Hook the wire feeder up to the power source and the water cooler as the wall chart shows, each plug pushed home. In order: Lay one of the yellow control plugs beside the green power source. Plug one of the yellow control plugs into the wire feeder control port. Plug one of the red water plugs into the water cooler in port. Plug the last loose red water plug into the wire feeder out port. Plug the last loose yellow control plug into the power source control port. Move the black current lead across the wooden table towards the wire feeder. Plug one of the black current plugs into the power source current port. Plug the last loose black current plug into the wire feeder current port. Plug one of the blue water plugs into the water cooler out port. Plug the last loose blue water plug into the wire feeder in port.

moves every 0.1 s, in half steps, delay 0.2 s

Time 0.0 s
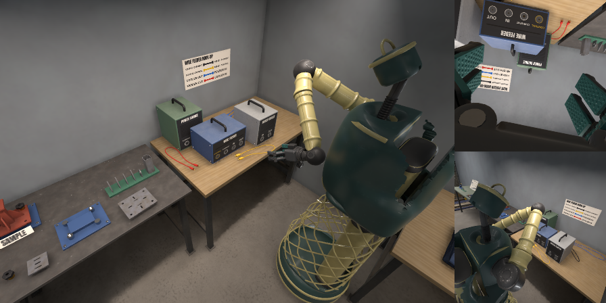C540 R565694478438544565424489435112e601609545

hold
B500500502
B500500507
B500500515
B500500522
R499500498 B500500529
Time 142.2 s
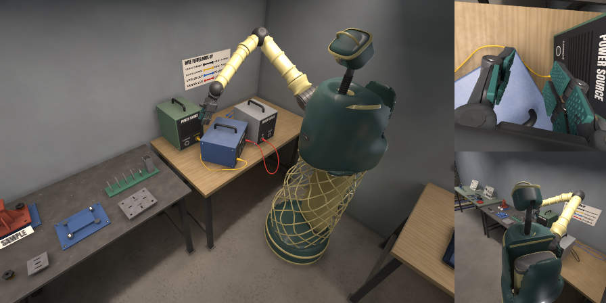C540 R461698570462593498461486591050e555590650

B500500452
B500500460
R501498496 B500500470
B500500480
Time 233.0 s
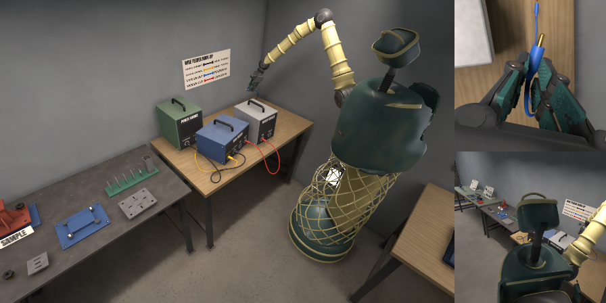C540 R550701696464593510469478592015e651565654

hold
hold
hold
Re511504513
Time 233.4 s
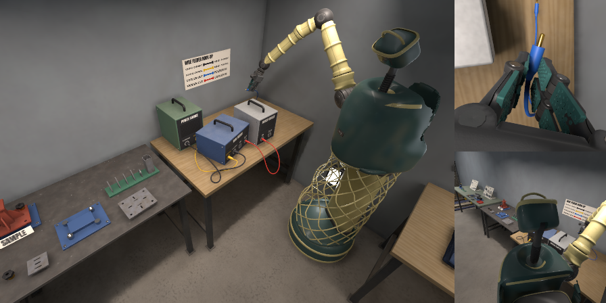C540 R550701696464593510469478592015e651565654

Re519510525
Re522510526
Re522512526
R504498492499502498500e517508519
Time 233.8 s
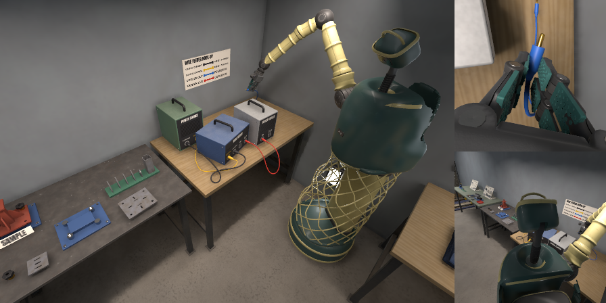C540 R550701695464593510469478592015e653566657

R519498475499510496500e504488486
R537496453498518494500e488464447
R554494431497528491500e478446410
R569492411495536487500
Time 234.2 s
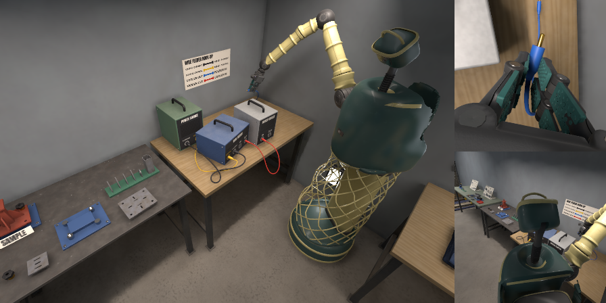C540 R553701693466593511473479594015e657566659

R576492400497540486500
R579492397497542486500
R579494399500542487500
R579496405502542487500
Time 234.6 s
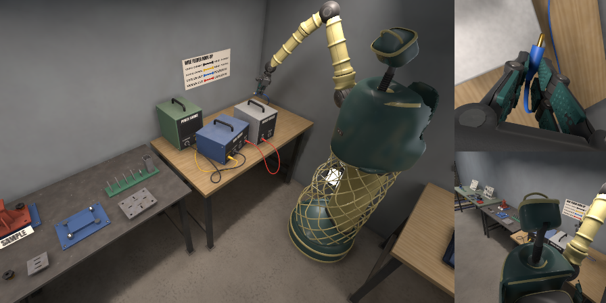C540 R568700674478596517499483598015e651553634

R578500412504542486500
R577504416504542486500
R577502410508542487500
R576500402511542488500
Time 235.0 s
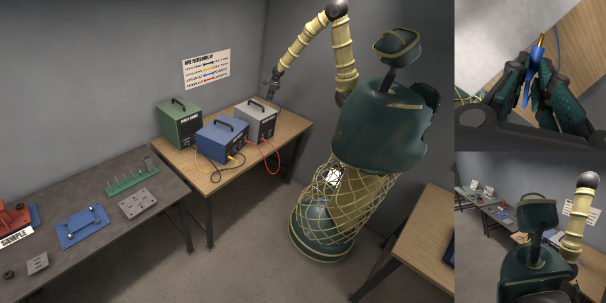C540 R586700653492597524528479593015e645545601

R570508396511540490500
R560522399511538494500e492524367
R540542402508534497500e484532393
R522560406504528499500e466540419
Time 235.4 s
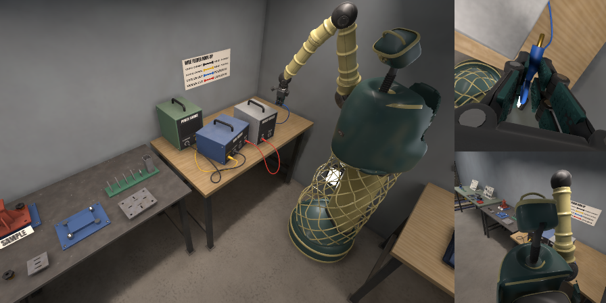C540 R602702631508594533554468578015e641547565

R509580416503524501500e443544456
R499596430501518502500e421550491
R491608455498510501500e400564505
R487616475498504501500e389580509
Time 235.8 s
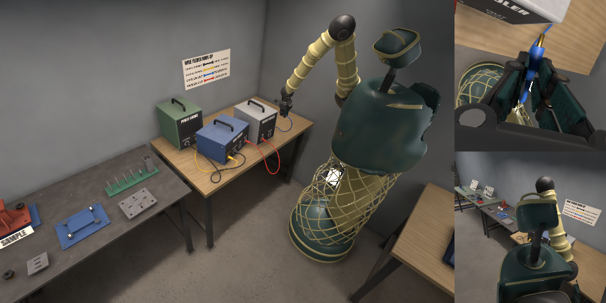C540 R606717612515592536569464563015e633556545

R485620486e386592514
R483620493e391600514
R481616500e400604516
R479606507e415598517
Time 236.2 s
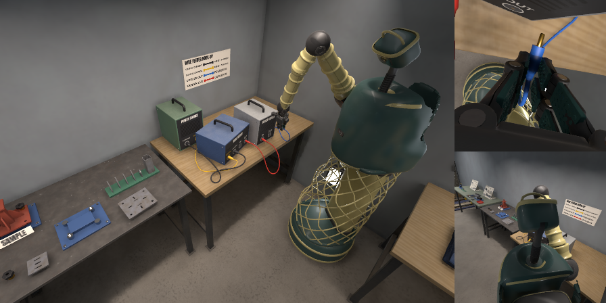C540 R604742607516592535571464561015e610574544

R477582508e438578517
R479554505e460552512
R488526502e480526505
hold
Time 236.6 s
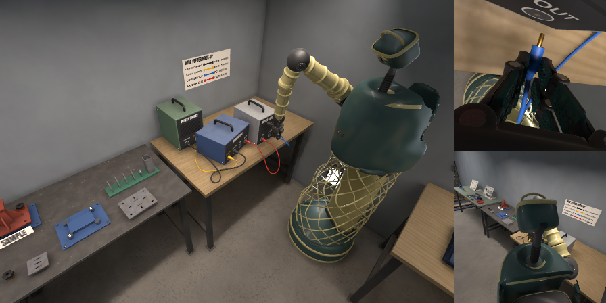C540 R599763608516592535571465561015e591595547

hold
hold
hold
hold
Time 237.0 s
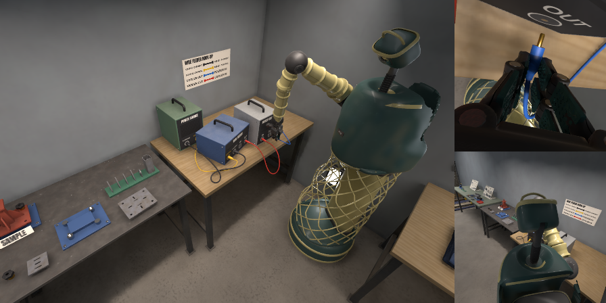C540 R598765608515593535571465562015e589598548

R499500503
R498502505
R496502506
R496502506
hold
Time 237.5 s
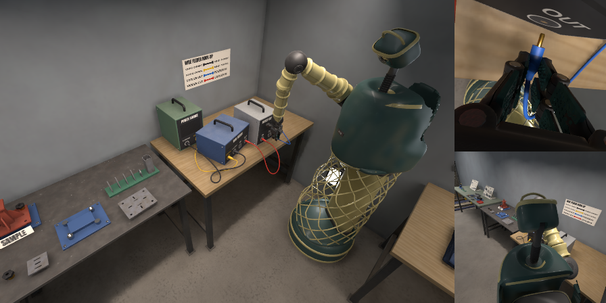C540 R598765609515593535571465562015e589599548

hold
hold
hold
hold
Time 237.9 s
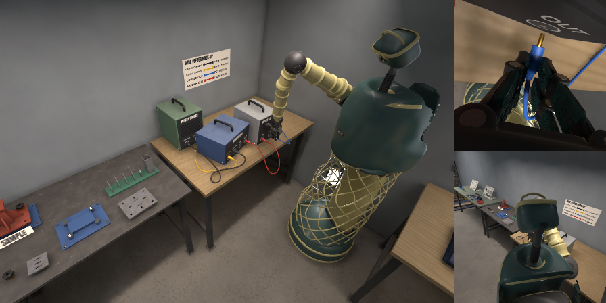C540 R597766610515593535571465562015e588599549

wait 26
R497500499
R492498501498500501500
R491498505
R494500506
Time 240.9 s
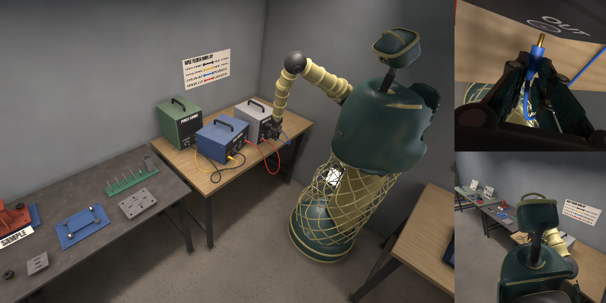C540 R597766610515593534571465562015e588599549

R496500506
R494498506
R494498508
R493500509
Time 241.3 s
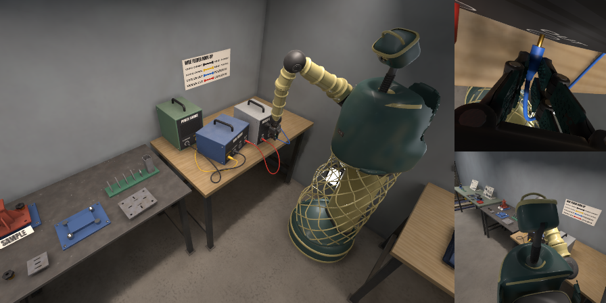C540 R595766611515593534571466562015e588598551

R491498510
R493498509
R493498509
R491498510
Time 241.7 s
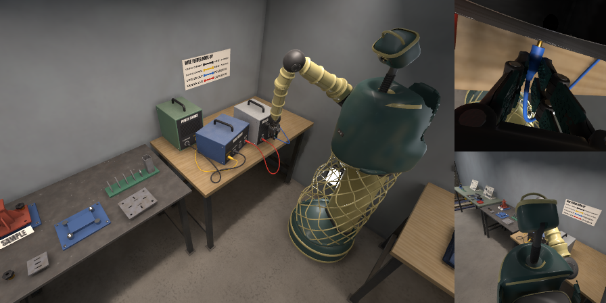C540 R594766613516593533570466562015e587598553

R489500512
R487500513
R491500510
hold
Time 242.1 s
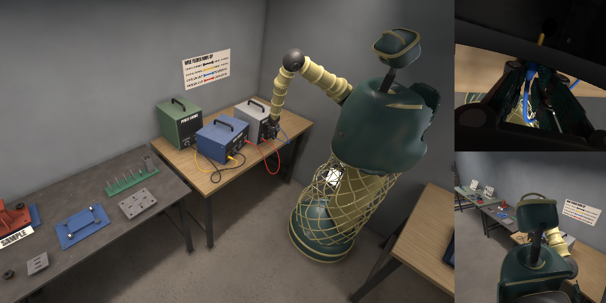C540 R593765614516593533570466562015e587598555

hold
R497500503
R501500497
R503500497
R503500497
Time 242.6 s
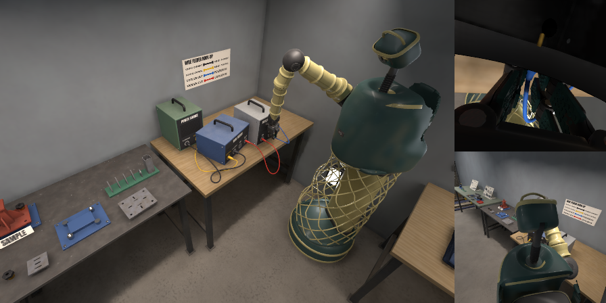C540 R593765614516593533571466562015e587598555

hold
hold
R500500500
hold
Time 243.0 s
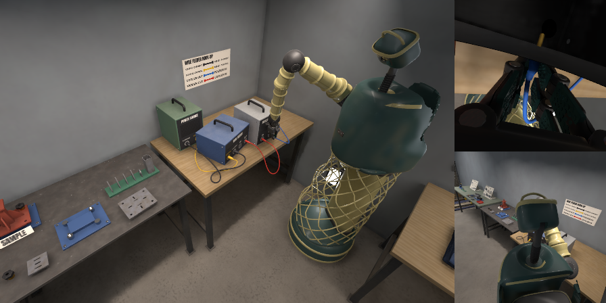C540 R593766614515593534571466562015e587599553

hold
hold
R502500499500500500517
hold
hold
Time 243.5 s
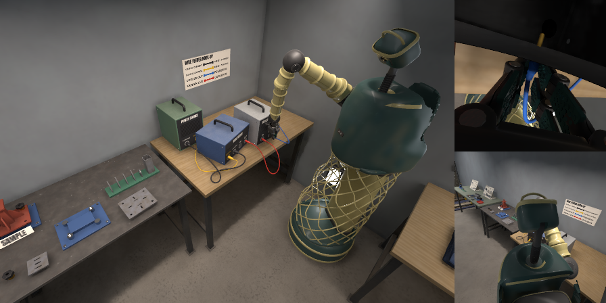C540 R593766614515593534571466562015e587599554

hold
R499488496
R496464489
R499436479
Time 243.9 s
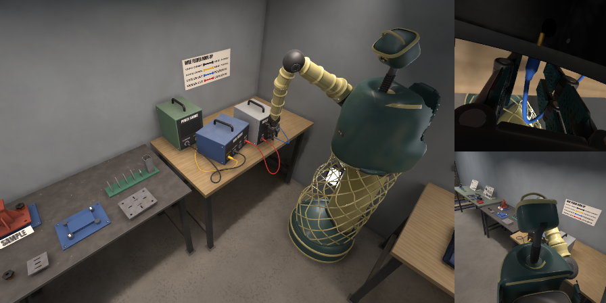C540 R593765614515593534571466562032e587599554

R514408474
R530388477
R540380488500498500500
R541380503500496500500
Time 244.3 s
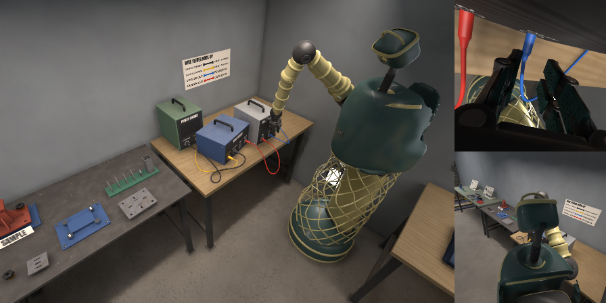C540 R595749609515593534571466562032e597586549

R536380519498494501500
R529380534497492499500
R521382548497492499500
R504394560499490503504
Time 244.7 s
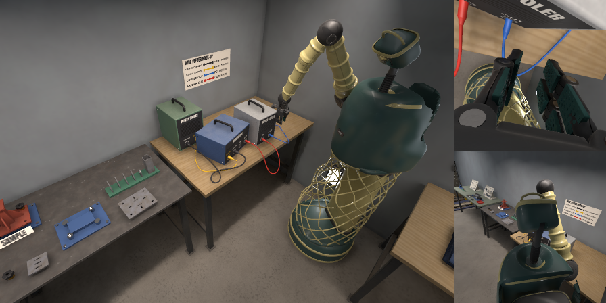C540 R603722611512593534568467565032e622563548

R476416578499488504500
R450442593499488509500e533468588
R427470601496488514500e504482609
R418490605495486516500e484496613
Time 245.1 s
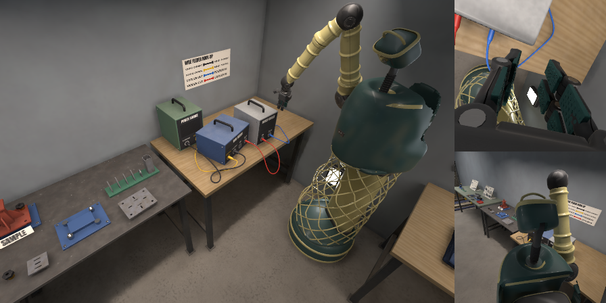C540 R601701626506594533564471571036e644547558

R415498603498484518500e479504617
R414498600498484520505
R413498598498486520500
R409500599500486519507
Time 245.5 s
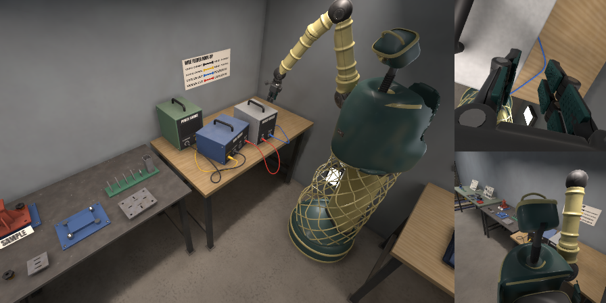C540 R583698648491595529559482579036e644545585

R405504594500486517500
R401504587500488513500
R397504582501488508503
R391506578500488506505
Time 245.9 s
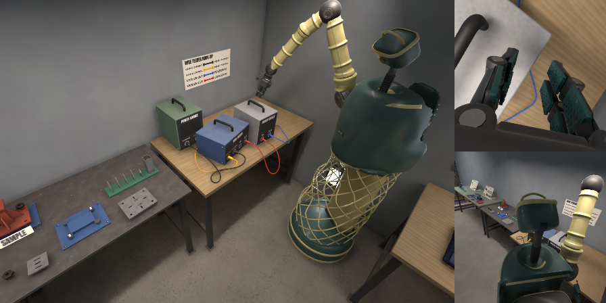C540 R563698669477594525552490585043e641549611

R390508574498490507500
R391514571498492505500
R393530564499492503500
R399552550499492503500
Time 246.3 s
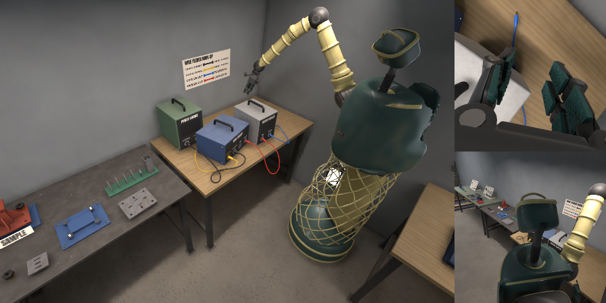C540 R539699685472593521545493589048e634560631

R410580529496492499500
R426602513494494494505
R441616499491494493500e431606545
R450622490490494491500e438608542
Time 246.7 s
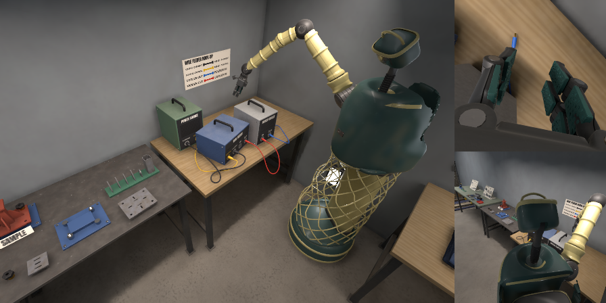C540 R518713694473595516540496592048e621578646

R460624488490494491497
R467624490492496490500
R478624491494498489500
R487614492495500491500
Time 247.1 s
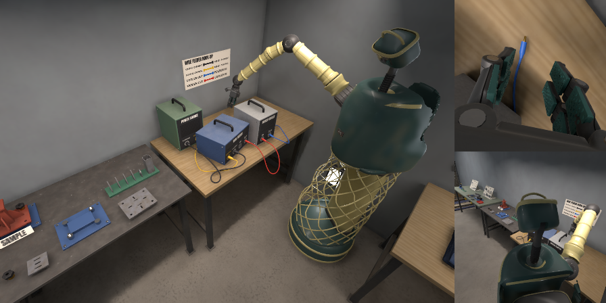C540 R508739692481598508536499593050e606602654

R494592496496500495500
R501560497497500497500
R504528499499500498500
hold
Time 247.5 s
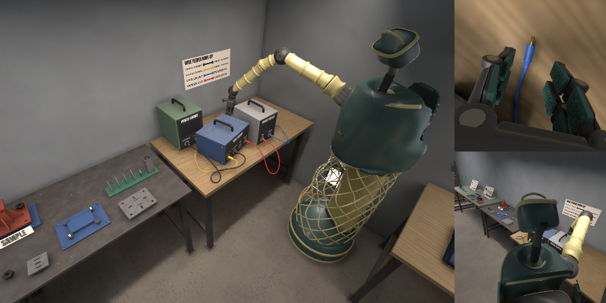C540 R504762691487599505535500594050e596622655

hold
hold
hold
R503500501
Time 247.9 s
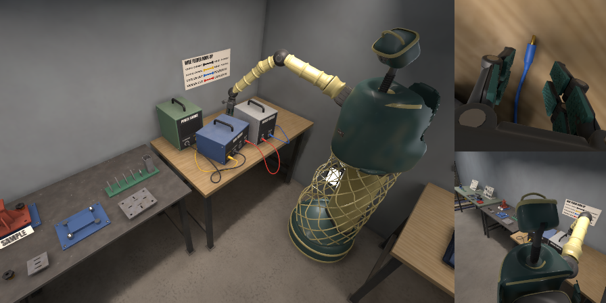C540 R505764691488599504535500594050e595625656

hold
R502498499
hold
hold
R503524497500496500480
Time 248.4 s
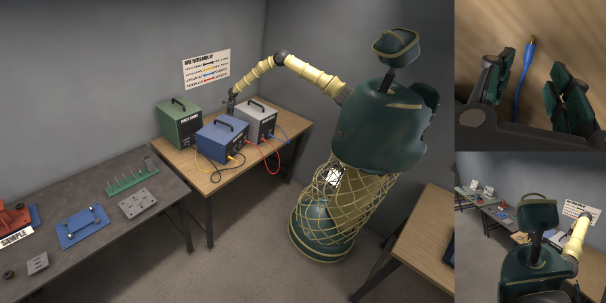C540 R505764691488599504535500594050e595625656

R505550496500492500500
R504554499500494500500
R502544499501496502500
R501532497
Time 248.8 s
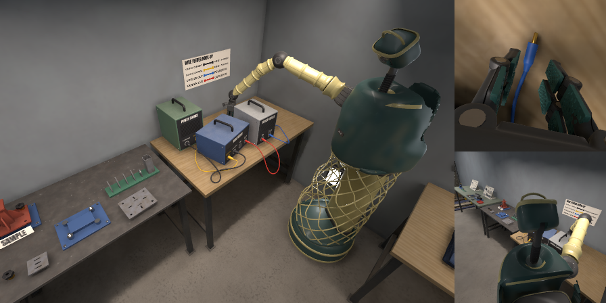C540 R506771691488599504532500595030e594629656

R501518496
R501506497500500500500
R501502497
hold
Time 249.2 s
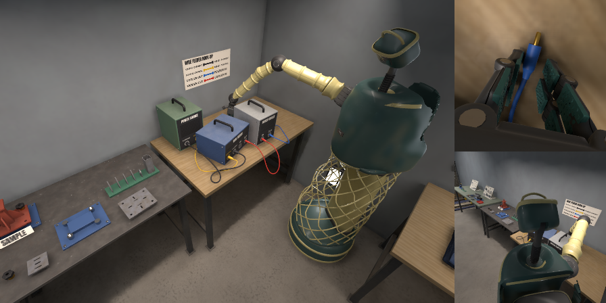C540 R506777691487599504530500595030e592635657

R502502499500500500490
R502502499500500500490
R502502499500500500490
R499500498500500500480
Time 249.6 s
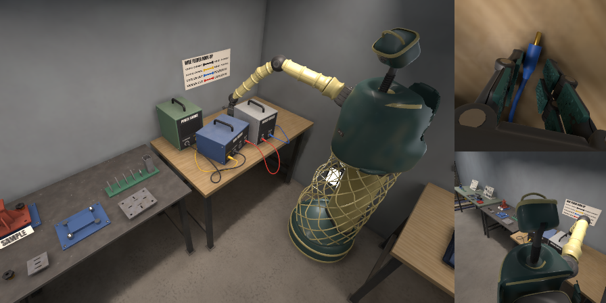C540 R506778691488599504530500595025e592635657

hold
hold
hold
hold
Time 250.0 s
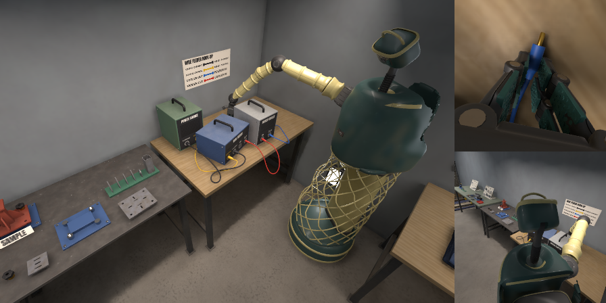C540 R506778691488599504530500595015e592636657

R503474503501502502500
R505444509
R511412513503502503500
R520392516507502502500
R527382518508500504500
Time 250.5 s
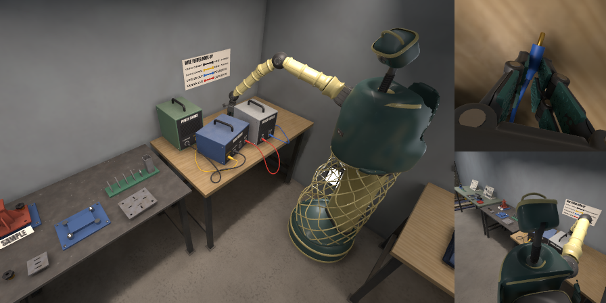C540 R506770692487599505531500595015e594631657

R534380520508498506500e553400501
R543382521508496506500e559402501
R546384522510494505500e561404494
R546386522510494505500
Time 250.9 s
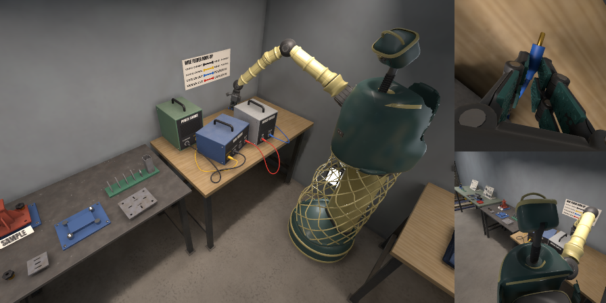C540 R512748696482598510531496595015e604609657

R549386519510494505500
R554386515510494503500
R561388504510494503500
R574408483507496502500
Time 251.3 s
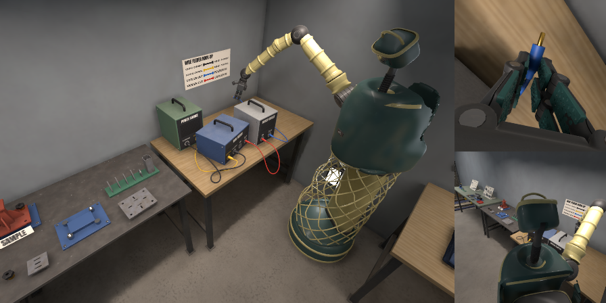C540 R524720702476596516527490596015e619588655

R586430460504500499500
R590458437
R591480420500504494500
R590492412499506492500
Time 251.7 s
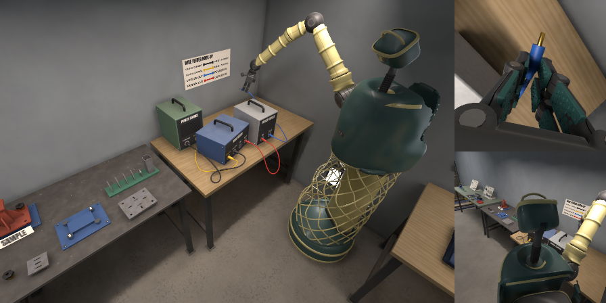C540 R541702697474594520525487596015e635569648

R590496410497506492500
R589498408498506494500
R590500410497508492500
R587498409499510490500e520462417
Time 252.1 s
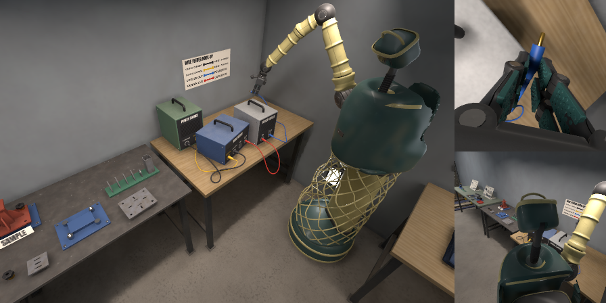C540 R560700678478595521529486595015e643556632

R584498406502512487500e511466403
R583500404503516484500e498472382
R581500402505520484500e490480366
R577500399506522481500e490490360
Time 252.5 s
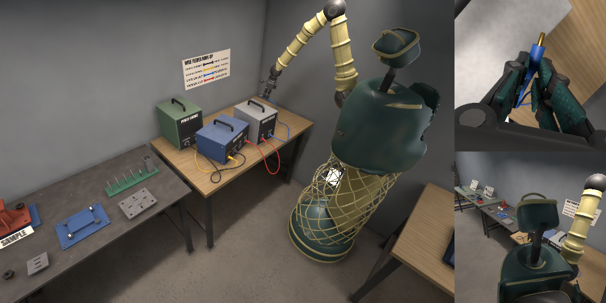C540 R579700658486596523536483592015e647547612

R575502398508522480500e492498359
R565510393507520485500e494506367
R548520388506518492500e494512379
R526532385503512501500e496516404
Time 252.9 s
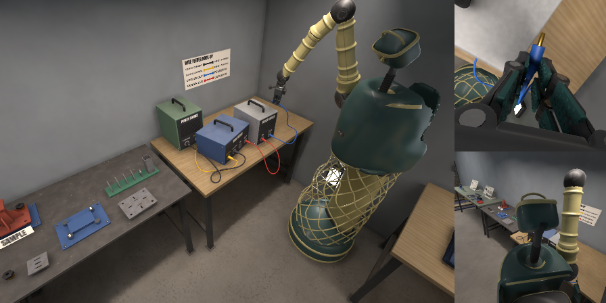C540 R596700636501595530547473584015e645544581

R507542385499506509500e495516425
R487552390494502515500e484520442
R472558393492500520500e472524455
R455560399492500520500e460530463
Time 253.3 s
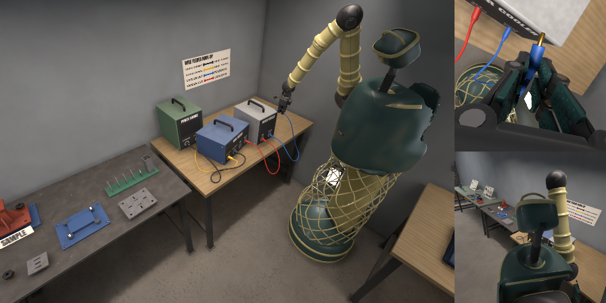C540 R600708611501595532555473579015e644548556

R445562407491498516500e448536471
R431564416489498512500e436540486
R421564426488498508500e428544499
R414564434487498506500
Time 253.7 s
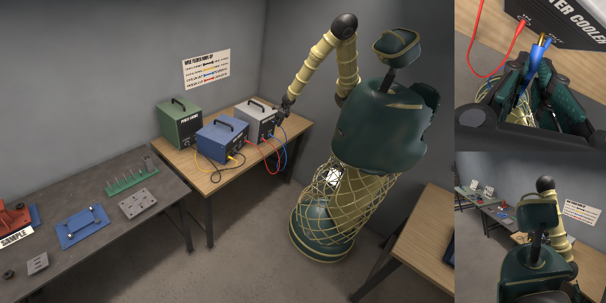C540 R590722590488595528557483580015e636555545

R411566438487498506500
R410566440487498506500
R409568445489498506500
R409574457488498502500
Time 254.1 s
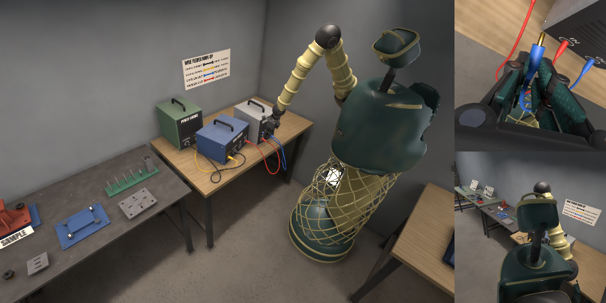C540 R571736575484597520557493582015e620566544

R410582472489498499500
R417586499490500495500
R427582521491500493500
R440562529492500494500
